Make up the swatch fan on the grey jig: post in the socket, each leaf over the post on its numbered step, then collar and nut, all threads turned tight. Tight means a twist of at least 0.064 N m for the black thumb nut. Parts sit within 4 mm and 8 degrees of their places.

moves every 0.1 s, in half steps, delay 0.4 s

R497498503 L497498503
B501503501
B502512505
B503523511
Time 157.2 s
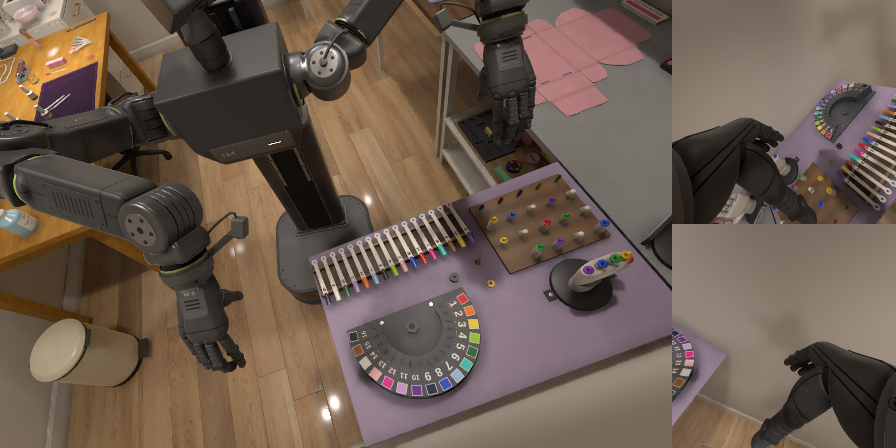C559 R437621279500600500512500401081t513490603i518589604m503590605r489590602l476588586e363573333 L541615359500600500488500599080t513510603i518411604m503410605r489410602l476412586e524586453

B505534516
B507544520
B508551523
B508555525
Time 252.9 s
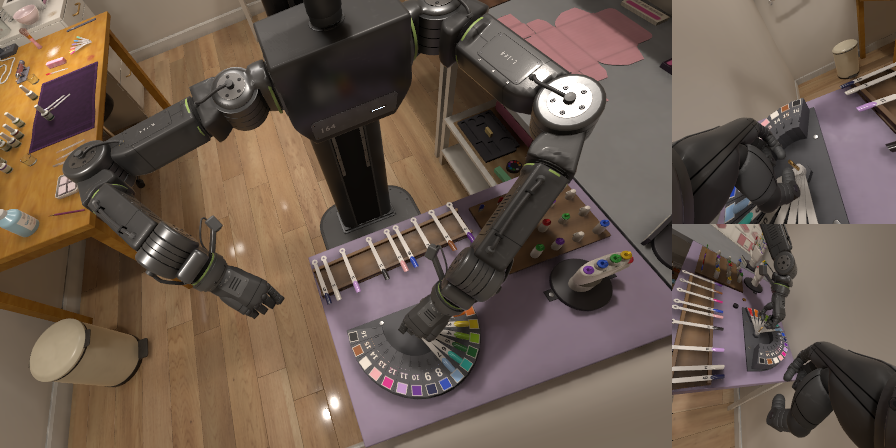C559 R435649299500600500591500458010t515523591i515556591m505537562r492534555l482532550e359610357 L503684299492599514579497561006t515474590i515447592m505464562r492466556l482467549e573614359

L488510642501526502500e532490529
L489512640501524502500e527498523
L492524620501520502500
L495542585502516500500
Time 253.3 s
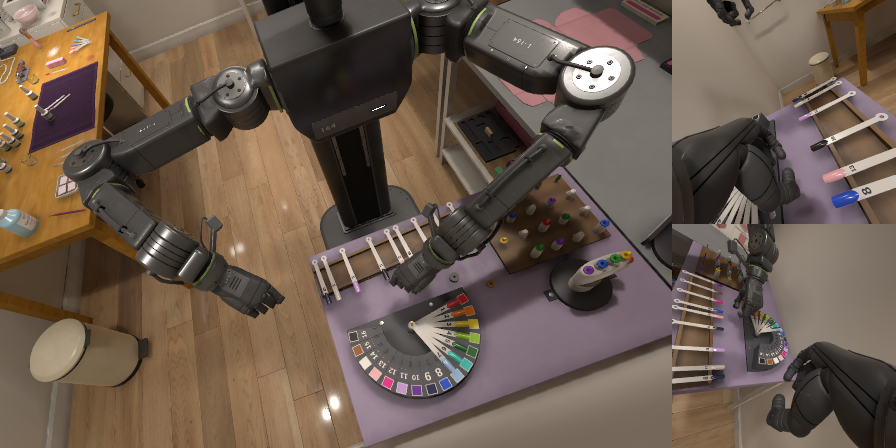C559 R435649299500600500591500458010t515523591i515556591m505537562r492534555l482532550e359610357 L501685320493599515586499551006t515474590i515447592m505464562r492466556l482467549e580611364

L495550550
L498546524
L499530510
hold
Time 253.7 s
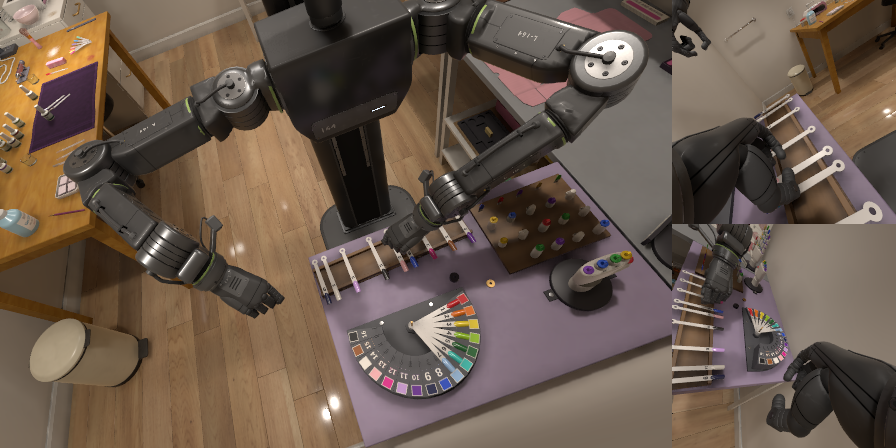C559 R435649299500600500591500458010t515523591i515556591m505537562r492534555l482532550e359610357 L499688343494599515593500538006t515474590i515447592m505464562r492466556l482467549e585610369

hold
hold
hold
L502506500
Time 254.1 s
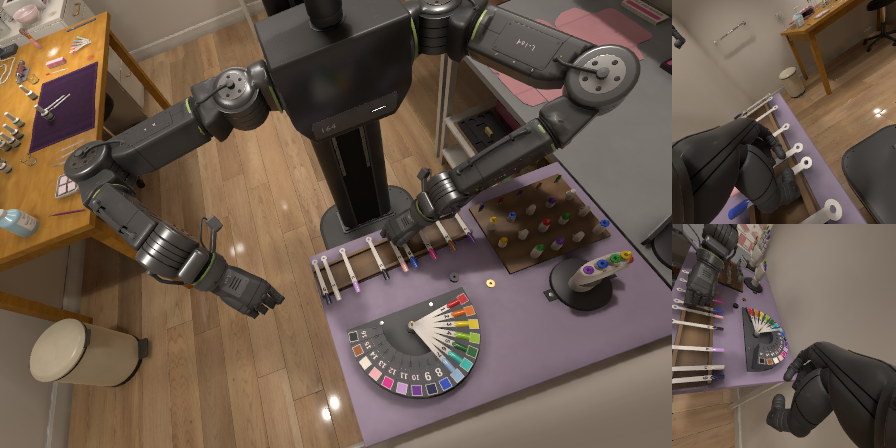C559 R435649299500600500591500458010t515523591i515556591m505537562r492534555l482532550e359610357 L499696349495598517594499534006t515474590i515447592m505464562r492466556l482467549e584616369

L504512501
L504516501
L501514502500500502500
hold
L501504502
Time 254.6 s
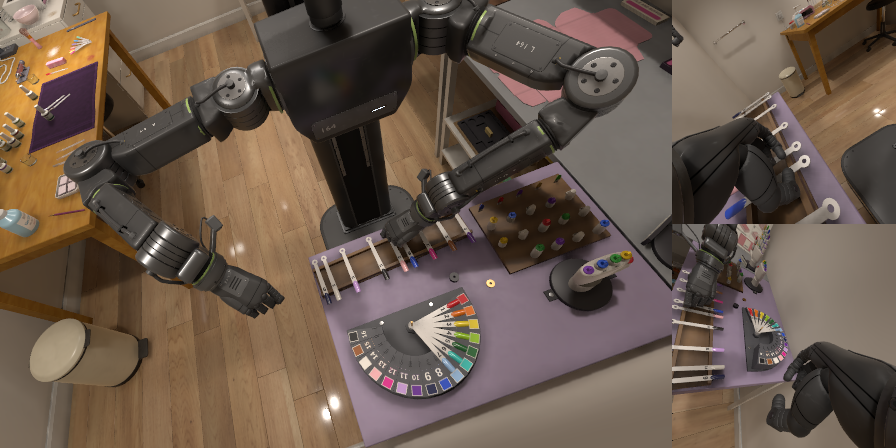C559 R435649299500600500591500458010t515523591i515556591m505537562r492534555l482532550e359610357 L499697349495598517594499534006t515474590i515447592m505464562r492466556l482467549e584616369

hold
L501500502t500497500i500503500
Lt500495500i500505500
hold
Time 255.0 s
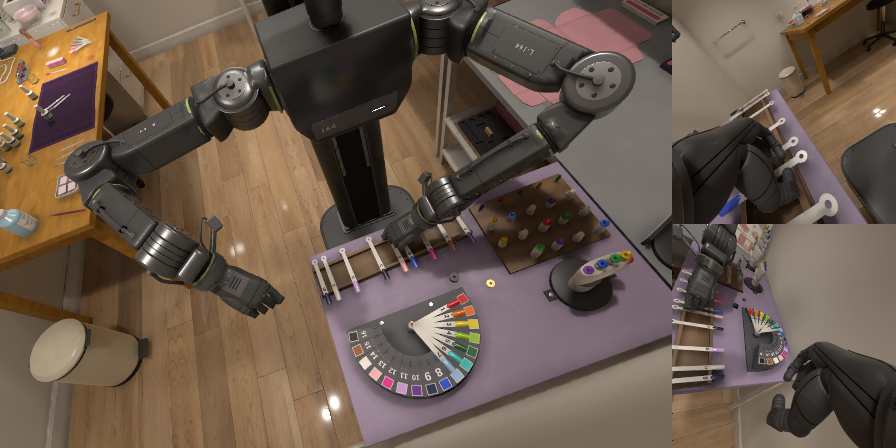C559 R435649299500600500591500458010t515523591i515556591m505537562r492534555l482532550e359610357 L499699349494598517594500534006t515474590i515447592m505464562r492466556l482467549e584618369

Lt500497500i501505500
Lt500498500i501505500
Lt500500499i500502499m500500499r500500499
Lm500500498r500500498l500500499
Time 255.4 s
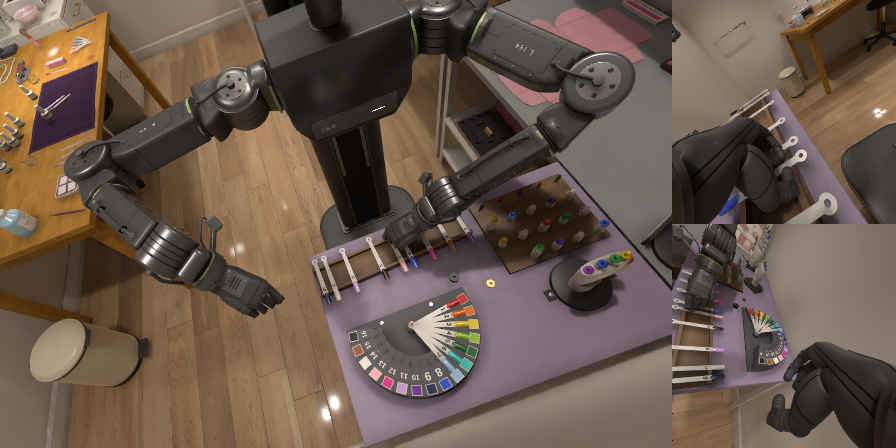C559 R435649299500600500591500458010t515523591i515556591m505537562r492534555l482532550e359610357 L499699349494598517594500534001t515471590i515451592m505464562r492466556l482467549e584618369

L501496502l500500498
L501488502t500497499i500502499m500500498r500500498
L500482502
L500482502
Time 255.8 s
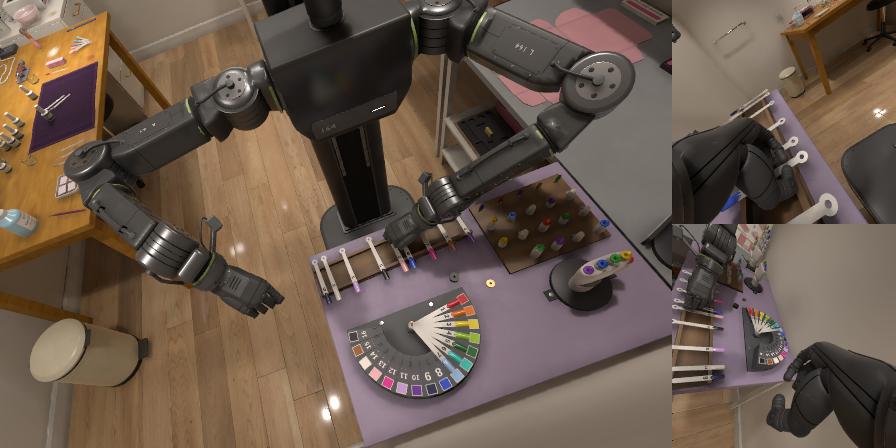C559 R435649299500600500591500458010t515523591i515556591m505537562r492534555l482532550e359610357 L499699349494598517594500534000t515471591i515453592m505464562r492466555l482467549e584618369

hold
L501494502
hold
hold
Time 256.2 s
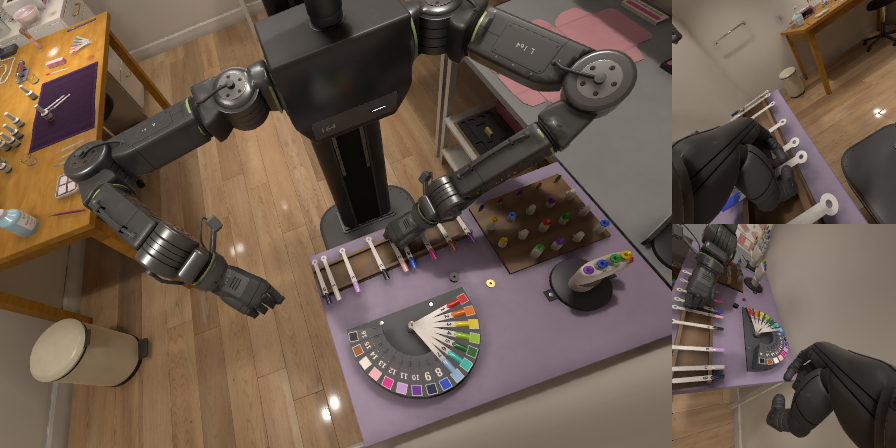C559 R435649299500600500591500458010t515523591i515556591m505537562r492534555l482532550e359610357 L499697349494598517594500534000t514471591i515453592m506464560r492466553l482467548e585616369

hold
L500488502
L500476502
L501452494
L503436482
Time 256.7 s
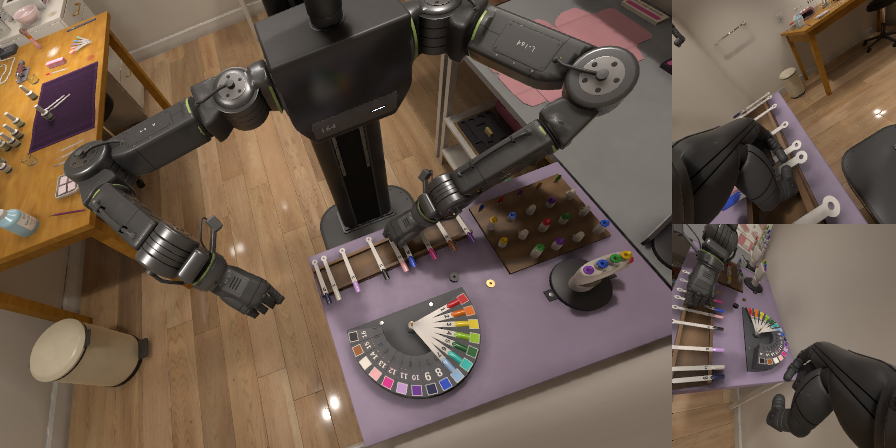C559 R435649299500600500591500458010t515523591i515556591m505537562r492534555l482532550e359610357 L499696349494598517594500534000t514471591i515453592m506464560r492466553l482467548e585616369

L504438443500496498500
L507456403499494498500e480476480
L506476371499490498500e471500470
L508490357499490498500e462518463
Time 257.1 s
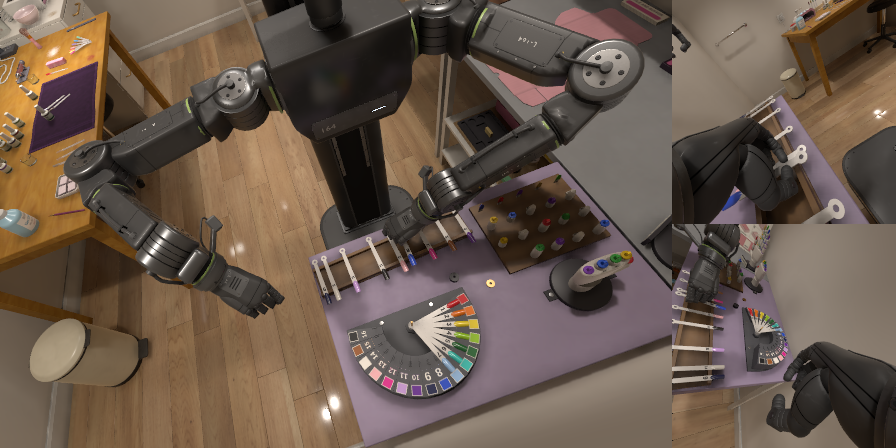C559 R435649299500600500591500458010t515523591i515556591m505537562r492534555l482532550e359610357 L499689348494598516594500534000t514471591i515453592m506464560r492466553l482467548e586612370

L509498354499490498500e453532459
L509498352497490497500e444536454
L509498354497490497500e435538454
L509500360497490497500e426536452
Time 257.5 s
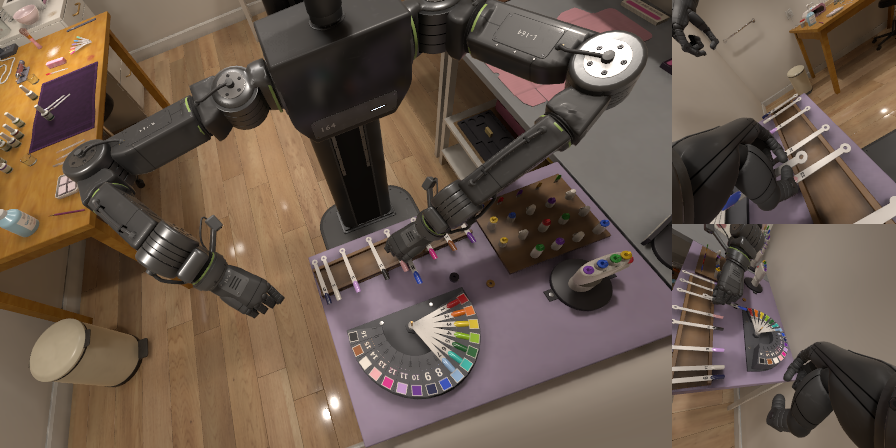C559 R435649299500600500591500458010t515523591i515556591m505537562r492534555l482532550e359610357 L500684328495599516592498539000t514471591i515453592m506464560r492466553l482467548e581610365

L507502378496490499500
L507506401496492499500
L506514436496494499500
L504520468
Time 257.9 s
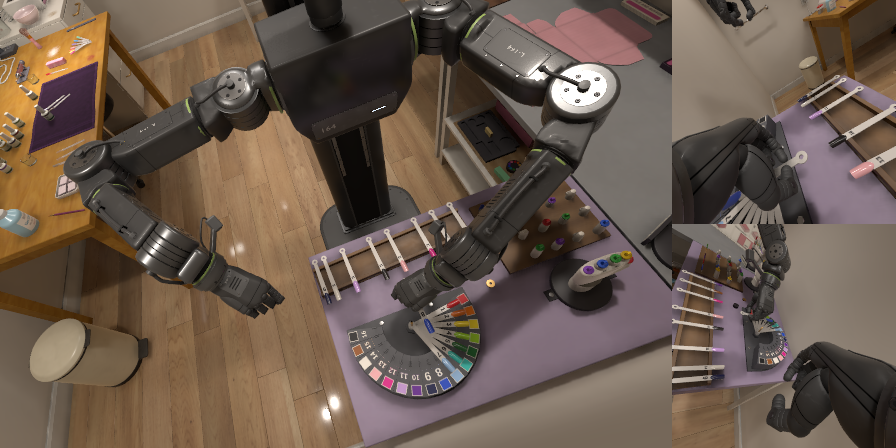C559 R435649299500600500591500458010t515523591i515556591m505537562r492534555l482532550e359610357 L502683305496599516590497543000t514471591i515453592m506464560r492466553l482467548e574615359

L502518490499498498500
hold
hold
hold
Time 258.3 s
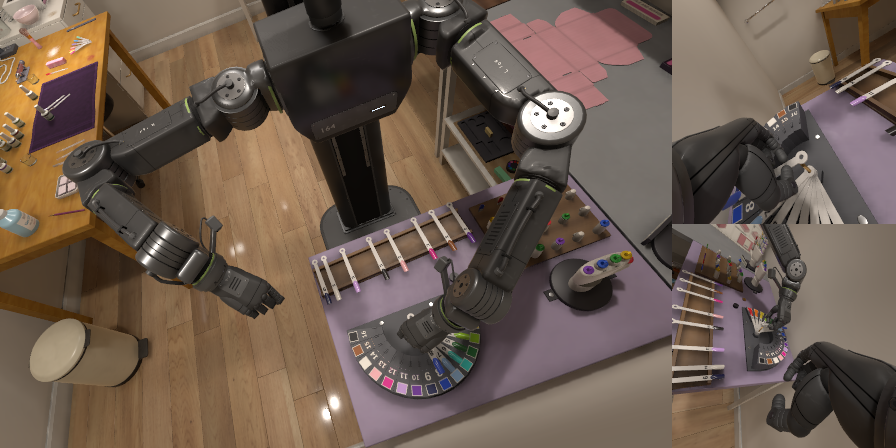C559 R435649299500600500591500458010t515523591i515556591m505537562r492534555l482532550e359610357 L503685288495599515588497547000t514471591i515453592m506464560r492466553l482467548e562620353

hold
L501500502
L501502502
L501504502
L501506504
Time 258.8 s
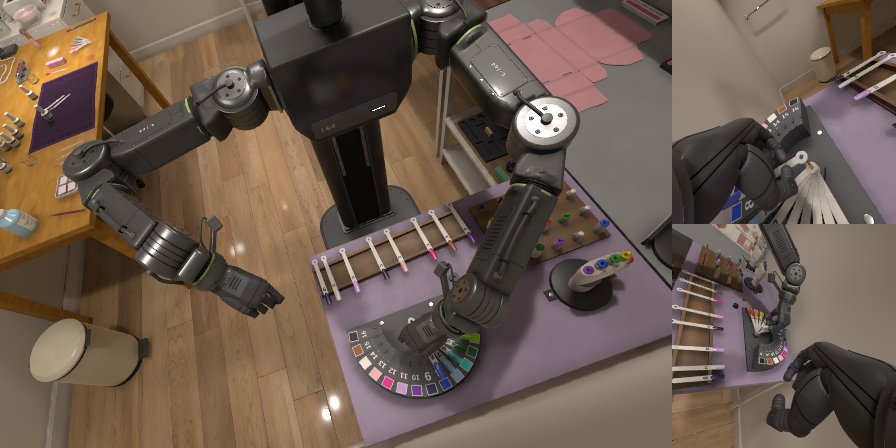C559 R435649299500600500591500458010t515523591i515556591m505537562r492534555l482532550e359610357 L503687287496599515588497547000t514471591i515453592m506464560r492466553l482467548e560622352

L501506504
L501506502
L501504502
hold
hold
